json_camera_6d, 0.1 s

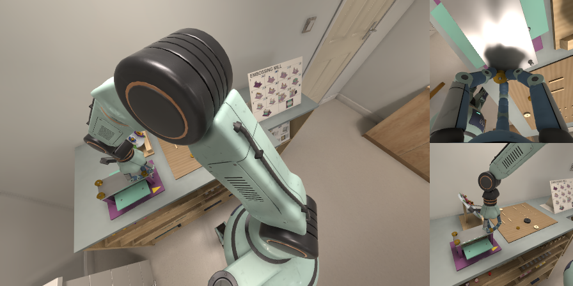R -301 125 604, -1 56 83, 44 -74 51, 19, tips 0 -18 146, 12 10 146, -13 14 145. Base. Camera 691, 0 -57 -82
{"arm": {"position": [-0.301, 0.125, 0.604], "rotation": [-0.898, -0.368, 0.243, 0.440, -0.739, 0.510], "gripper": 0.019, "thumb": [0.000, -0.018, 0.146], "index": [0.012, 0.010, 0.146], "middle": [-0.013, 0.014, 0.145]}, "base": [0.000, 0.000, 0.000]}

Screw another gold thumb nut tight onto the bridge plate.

{"arm": {"position": [-0.300, 0.127, 0.603], "rotation": [-0.780, -0.519, 0.348, 0.625, -0.642, 0.444], "gripper": 0.004, "thumb": [0.001, -0.007, 0.141], "index": [0.001, 0.008, 0.141], "middle": [-0.007, -0.005, 0.139]}, "base": [0.000, 0.000, 0.000]}
